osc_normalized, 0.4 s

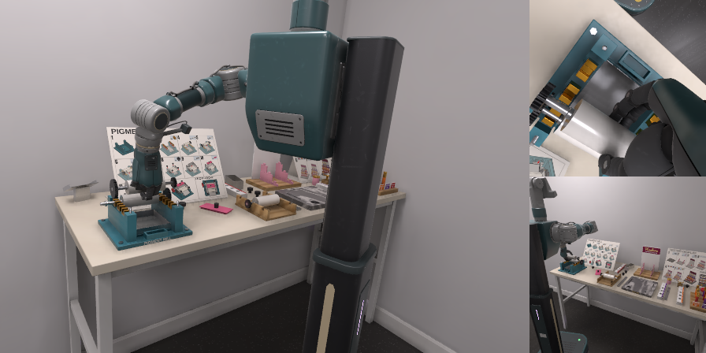R 487 59 939, 74 -24 -62, -60 18 -78, 33, tips 15 22 124, 23 71 125, 6 71 125, -10 42 56, -22 42 51. Base. Camera -265 636 1213, 51 -83 -24, -84 -54 9

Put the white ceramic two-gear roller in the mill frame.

[0.005, 0.029, -0.146, -0.004, -0.008, 0.010, 0.61, 0.000, 0.000, 0.000, 0.000, 0.000, 0.000, 0.000, 0.000, 0.000, 0.000, 0.000, 0.000, 0.000, 0.000, 0.000, 0.000, 0.000, 0.000]
